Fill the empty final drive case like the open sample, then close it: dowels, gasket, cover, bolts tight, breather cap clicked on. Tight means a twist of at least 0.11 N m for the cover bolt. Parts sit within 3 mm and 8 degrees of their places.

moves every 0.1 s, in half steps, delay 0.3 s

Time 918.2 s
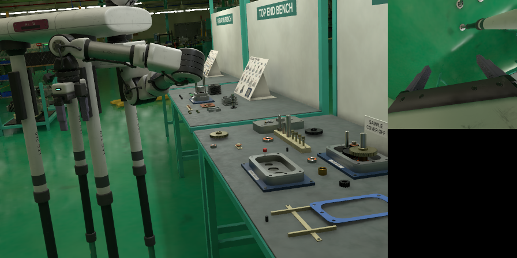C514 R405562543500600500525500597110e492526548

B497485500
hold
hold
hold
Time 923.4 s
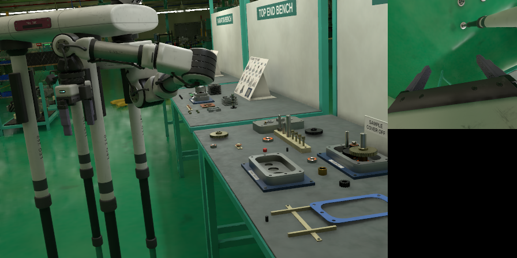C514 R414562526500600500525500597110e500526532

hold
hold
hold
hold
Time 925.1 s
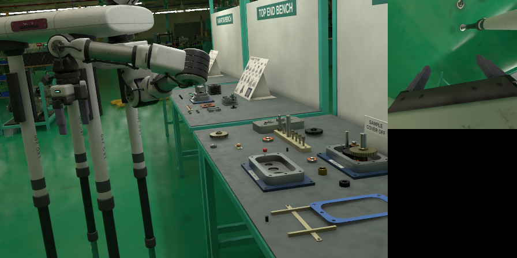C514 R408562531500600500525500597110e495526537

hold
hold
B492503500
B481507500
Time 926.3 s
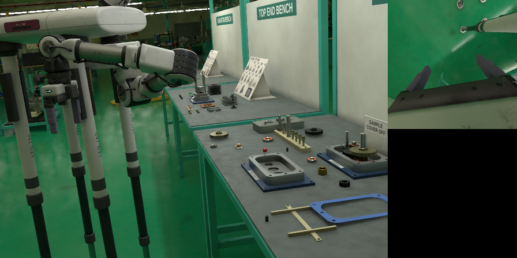C514 R401562536500600500525500597110e488526542

hold
B501505500
B502513500
B504520500
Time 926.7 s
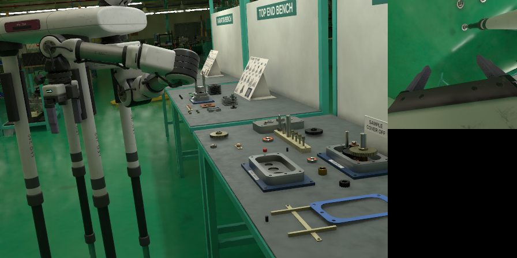C514 R401562536500600500525500597110e488526542

B504520500
B502513500
hold
hold
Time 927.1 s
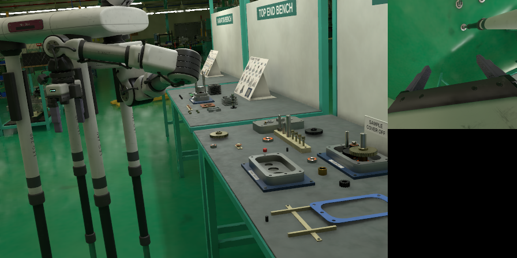C514 R403562541500600500525500597110e490526546

hold
hold
hold
hold
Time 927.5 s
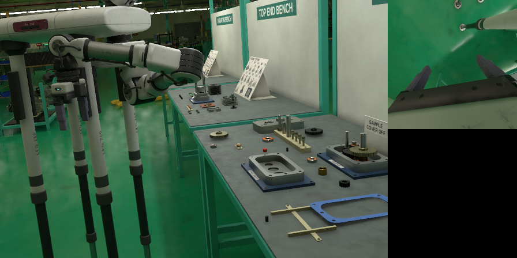C514 R404562544500600500525500597110e491526549

B500499500
B499494500
B497486500
B495480500
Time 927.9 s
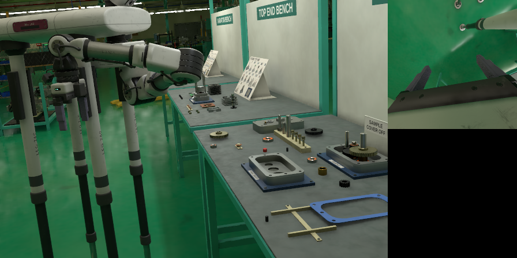C514 R404562544500600500525500597110e491526549

B496481500
B498488500
hold
hold
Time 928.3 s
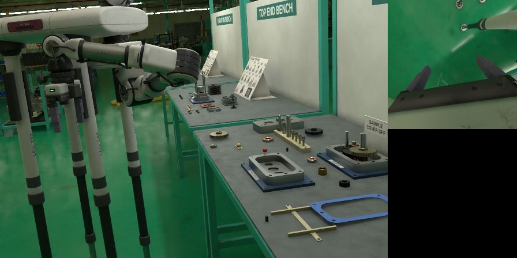C514 R401562538500600500525500597110e489526544

hold
hold
hold
B500501500
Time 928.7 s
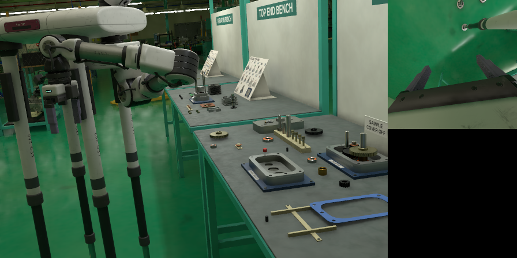C514 R401562536500600500525500597110e488526542

B502507500
B505516500
B507521500
B506519500
B504510500
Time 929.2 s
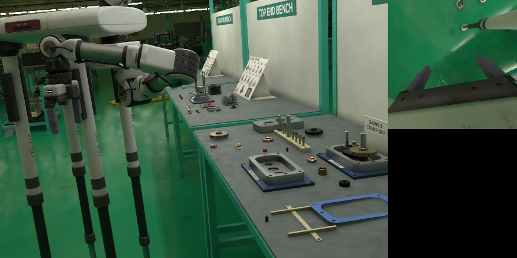C514 R402562539500600500525500597110e489526544

hold
hold
hold
hold
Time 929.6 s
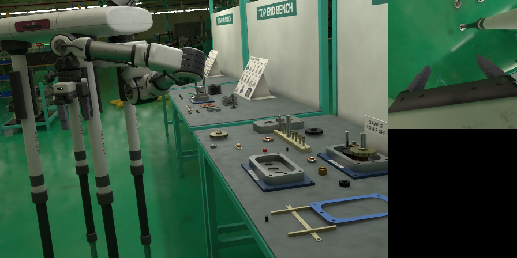C514 R406562544500600500525500597110e493526549

hold
hold
B500498500
B498492500
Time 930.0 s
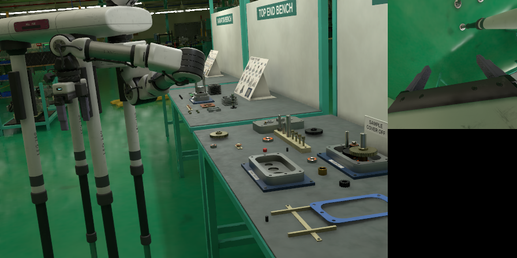C514 R405562543500600500525500597110e493526549

B496484500
B495480500
B496483500
hold
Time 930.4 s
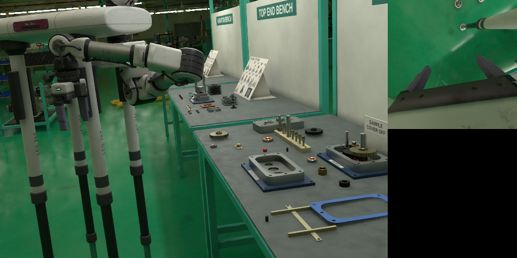C514 R405562542500600500525500597110e492526548

hold
hold
B500502500
B501508500
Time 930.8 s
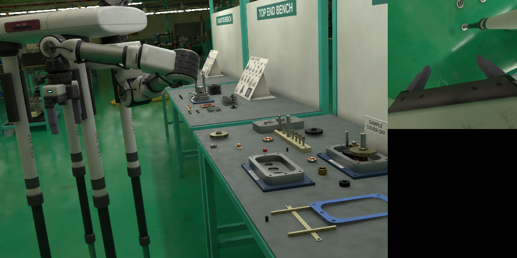C514 R401562536500600500525500597110e489526541

B502517500
B503521500
B502517500
hold
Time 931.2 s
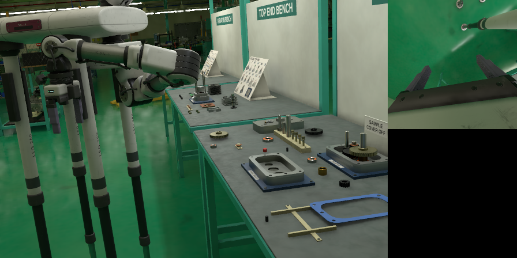C514 R403562539500600500525500597110e490526545

hold
hold
hold
hold
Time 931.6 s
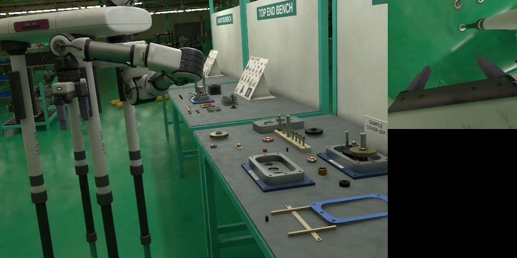C514 R404562544500600500525500597110e492526549

hold
hold
B499497500
B498489500
B496481500
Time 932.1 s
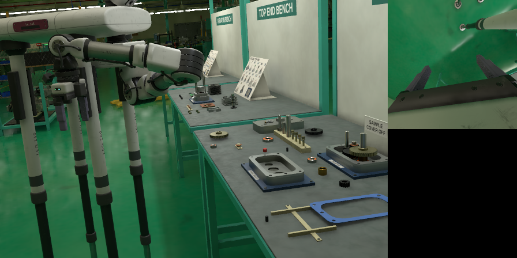C514 R404562544500600500525500597110e492526549

B496479500
B497484500
hold
hold
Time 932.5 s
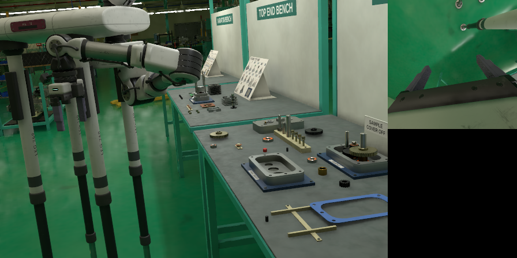C514 R402562539500600500525500597110e489526543

hold
hold
hold
hold
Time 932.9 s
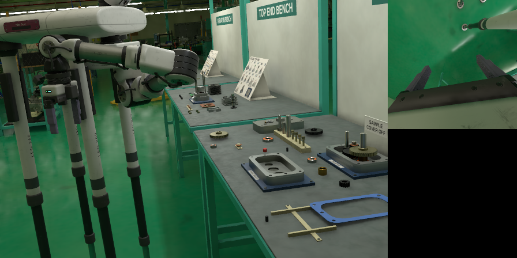C514 R401562536500600500525500597110e488526541

hold
B501504500
B502512500
B503518500
B503519500
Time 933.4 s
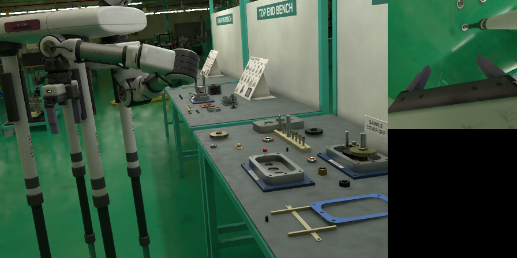C514 R401562536500600500525500597110e488526542

B502513500
hold
hold
hold
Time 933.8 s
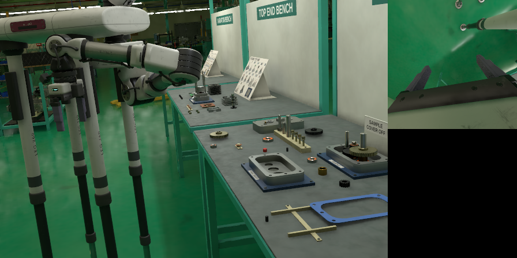C514 R404562543500600500525500597110e491526549

hold
hold
hold
B500499500
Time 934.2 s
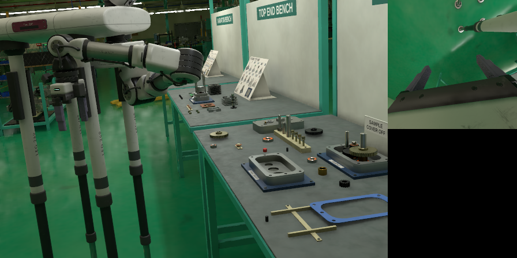C514 R404562543500600500525500597110e491526549

B504494500
B510486500
B514478500
B515476500
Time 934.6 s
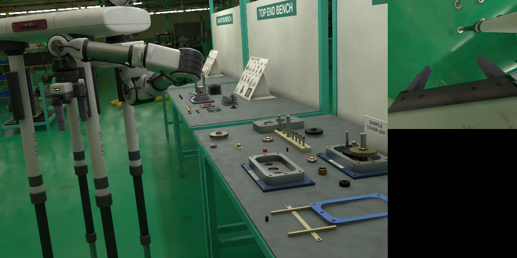C514 R404562543500600500525500597110e491526548

B512481500
B506491500
hold
hold
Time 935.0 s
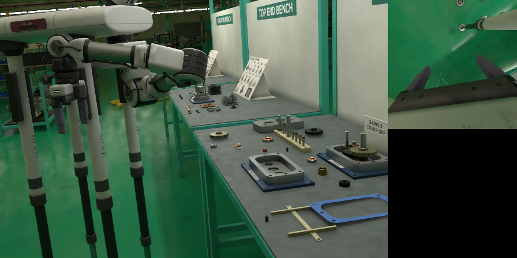C514 R407562532500600500525500597110e494526539

hold
hold
hold
hold
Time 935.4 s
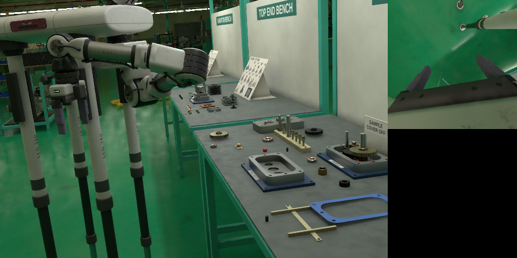C514 R408562531500600500525500597110e495526537

B503499500
B512496500
B522492500
B524492500
B514495500
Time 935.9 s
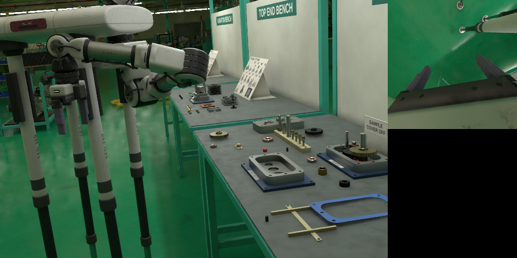C514 R408562531500600500525500597110e497526536

hold
hold
hold
hold
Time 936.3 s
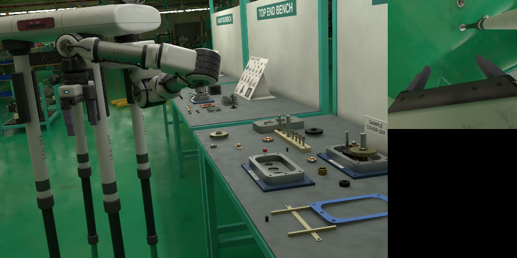C514 R416562526500600500525500597110e503526532

hold
hold
hold
hold
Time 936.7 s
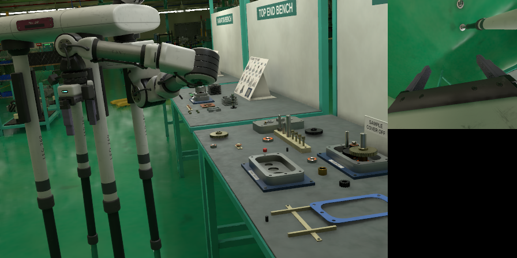C514 R415562526500600500525500597110e502526532

B498501500
B489504500
B479507500
B476507500
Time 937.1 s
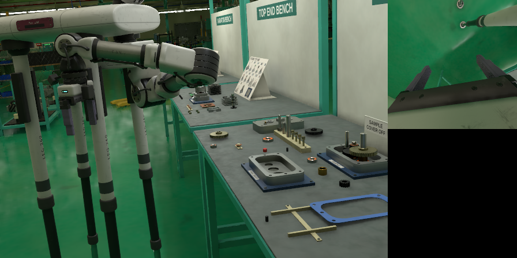C514 R415562526500600500525500597110e502526532

B485504500
hold
hold
hold
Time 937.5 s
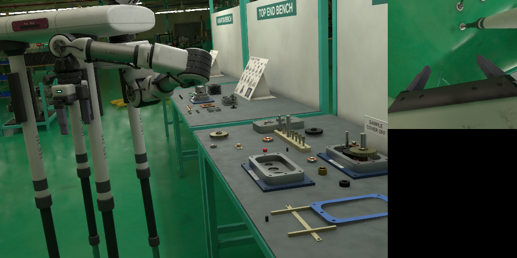C514 R408562531500600500525500597110e496526536

hold
hold
hold
hold
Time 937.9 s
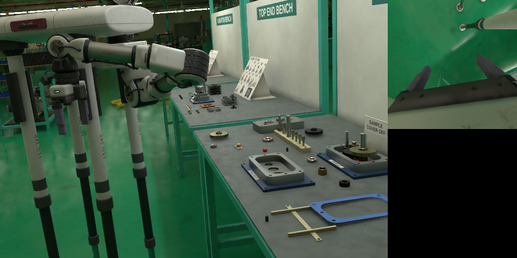C514 R408562531500600500525500597110e495526536

hold
B502499500
B511496500
B520493500
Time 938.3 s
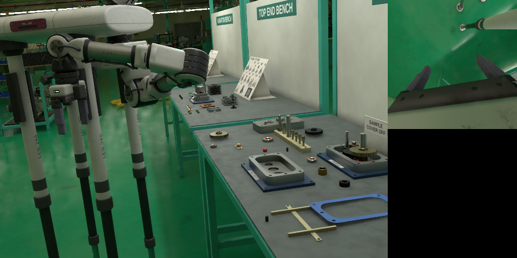C514 R408562531500600500525500597110e495526536

B522493500
B513496500
hold
hold
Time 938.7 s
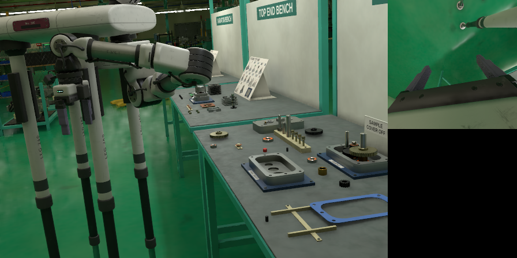C514 R413562528500600500525500597110e499526534

hold
hold
hold
hold
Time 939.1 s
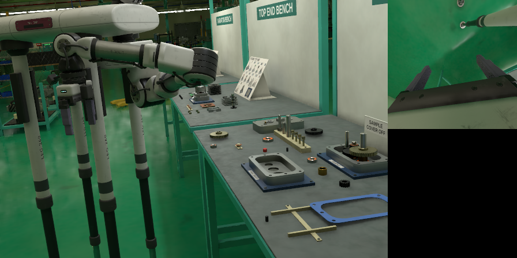C514 R414562527500600500525500597110e502526532

hold
hold
B497501500
B488504500
B479506500
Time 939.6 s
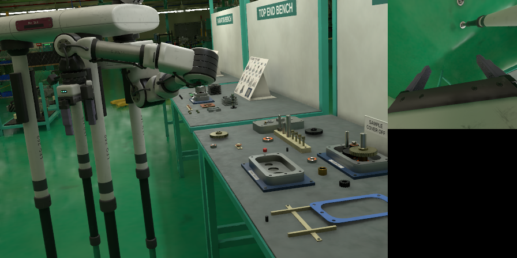C514 R414562527500600500525500597110e501526532

B477506500
B486504500
hold
hold
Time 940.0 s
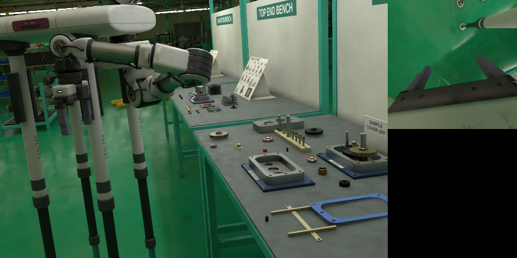C514 R409562530500600500525500597110e497526535

hold
hold
hold
hold
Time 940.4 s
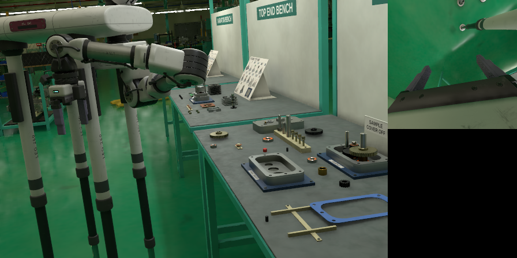C514 R407562531500600500525500597110e494526537

hold
B494503500
B484508500
B478511500
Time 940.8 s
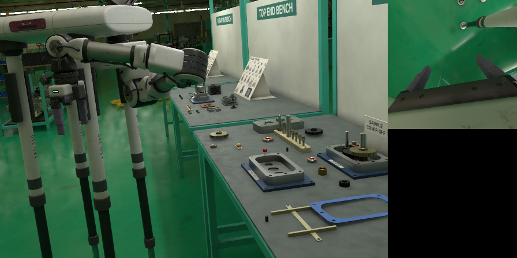C514 R407562531500600500525500597110e494526537

B482509500
hold
hold
hold
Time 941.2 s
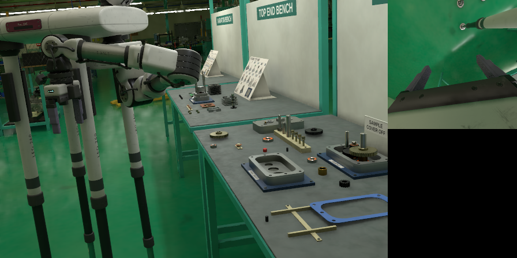C514 R401562536500600500525500597110e490526541

hold
hold
hold
hold
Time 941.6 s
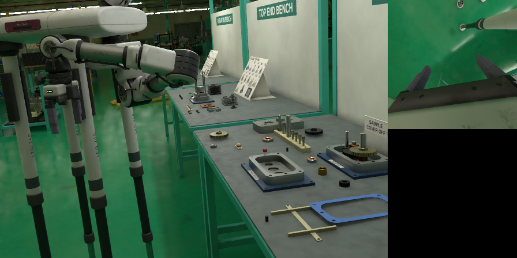C514 R401562536500600500525500597110e488526542

hold
hold
B501505500
B503513500
B505519500
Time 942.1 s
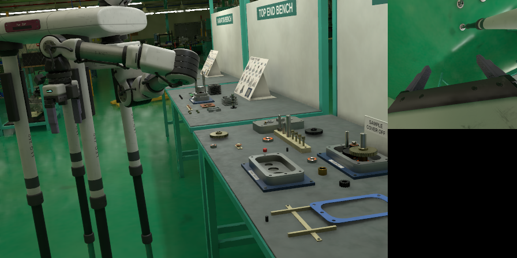C514 R401562537500600500525500597110e488526542

B504519500
B503512500
hold
hold
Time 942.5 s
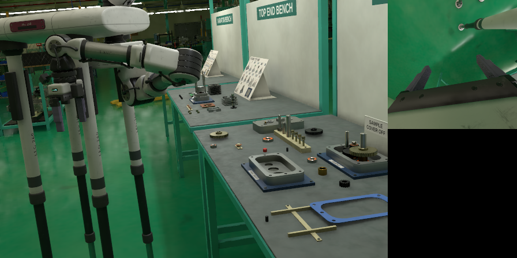C514 R404562543500600500525500597110e491526548

hold
hold
hold
hold
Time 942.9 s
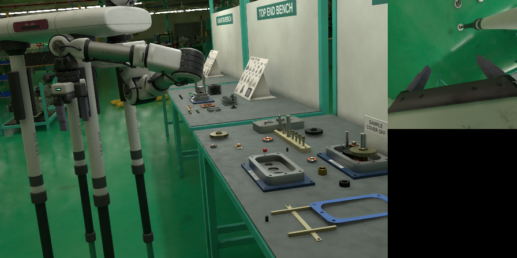C514 R405562543500600500525500597110e492526549

B500499500
B499493500
B499485500
B499480500
B499482500
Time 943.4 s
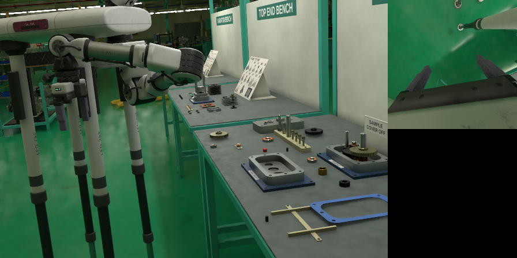C514 R405562543500600500525500597110e492526549

B499490500
hold
hold
hold
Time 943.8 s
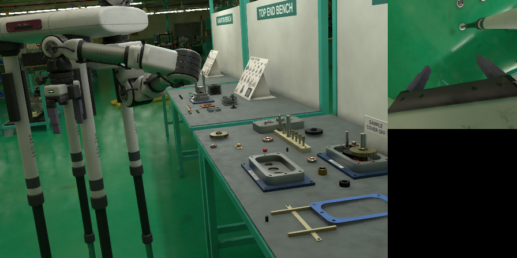C514 R402562535500600500525500597110e489526541

hold
hold
hold
B503500500
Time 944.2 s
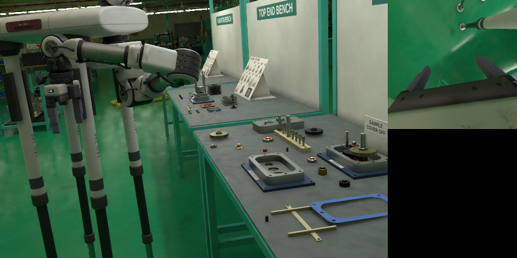C514 R402562536500600500525500597110e489526541

B512498500
B524497500
B529496500
B522497500
hold
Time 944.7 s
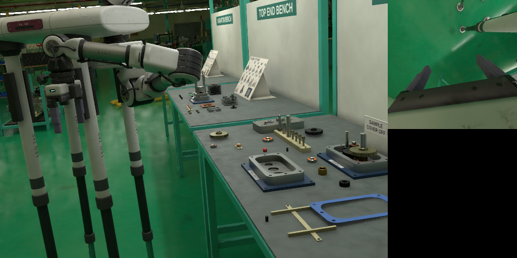C514 R405562535501600500525500597110e491526541

hold
hold
hold
hold
